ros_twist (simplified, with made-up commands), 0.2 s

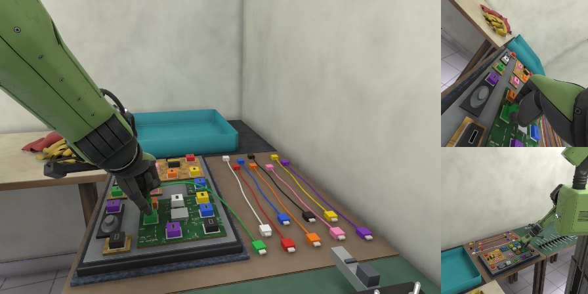R 247 -403 70, 17 -18 -97, 91 40 9, 4, tips 12 35 124, 15 63 126, 6 45 63, -10 43 56. Base. Camera -191 -693 359, 90 28 -32, 30 -96 -1

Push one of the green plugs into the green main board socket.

twist: {linear: {x: -0.009, y: -0.005, z: -0.005}, angular: {x: 0.03, y: -0.05, z: 0.09}}
gripper: {position: 0.000}
thumb: {thumb_x: 0.000, thumb_y: 0.000, thumb_z: 0.000}
index: {index_x: 0.000, index_y: 0.000, index_z: 0.000}
middle: {middle_x: 0.000, middle_y: 0.000, middle_z: 0.000}
ring: {ring_x: 0.000, ring_y: 0.000, ring_z: 0.000}
cmd_vel: {linear: {x: 0.000, y: 0.000}, angular: {z: 0.00}}
